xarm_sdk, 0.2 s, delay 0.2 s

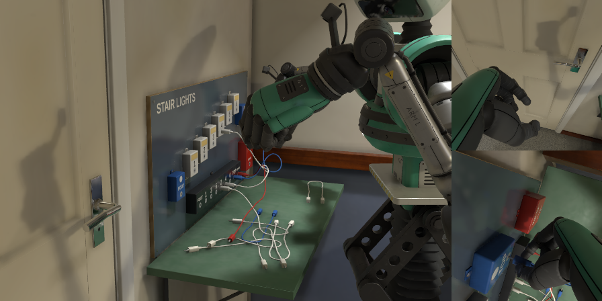R 376 -693 1060, 67 63 -40, -5 -49 -87, 0, tips 17 36 124, 16 59 125, 7 45 64, -10 42 57, -22 41 52. L 337 422 1219, 15 -56 -81, -96 -27 1, 14, tips 15 -26 124, 15 -67 125, 6 -43 74, -10 -41 66, -21 -39 60. Base. Camera 342 1215 1389, 7 -97 -23, -100 -7 1
right.set_servo_cartesian([376.4, -693.2, 1059.5, -114.6, -17.4, -38.9])
right.set_gripper_position(4)
right.move_thumb(16.6, 36.5, 124.1)
right.move_index(15.8, 59.0, 125.1)
right.move_middle(6.8, 44.9, 63.8)
right.move_ring(-10.1, 42.4, 57.1)
right.move_little(-21.5, 41.5, 52.1)
left.set_servo_cartesian([337.1, 422.3, 1218.8, 179.4, -35.7, -73.9])
left.set_gripper_position(126)
left.move_thumb(14.7, -26.1, 124.2)
left.move_index(15.0, -67.2, 125.4)
left.move_middle(6.0, -43.4, 74.4)
left.move_ring(-9.6, -40.5, 66.2)
left.move_little(-21.4, -39.1, 59.7)
base.move(0.0, 0.0, 0.0)

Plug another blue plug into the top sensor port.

right.set_servo_cartesian([388.1, -693.1, 1062.3, -115.5, -16.2, -39.5])
right.set_gripper_position(5)
right.move_thumb(20.7, 65.4, 111.1)
right.move_index(21.3, 30.2, 110.3)
right.move_middle(6.8, 45.0, 63.3)
right.move_ring(-10.1, 43.4, 56.1)
right.move_little(-21.3, 41.0, 51.6)
left.set_servo_cartesian([337.7, 422.4, 1218.6, 179.4, -35.7, -73.9])
left.set_gripper_position(128)
left.move_thumb(14.4, -26.7, 124.5)
left.move_index(14.7, -67.7, 125.5)
left.move_middle(5.8, -43.4, 74.4)
left.move_ring(-9.7, -40.8, 66.3)
left.move_little(-21.1, -39.1, 59.0)
base.move(-0.1, 0.0, 0.0)
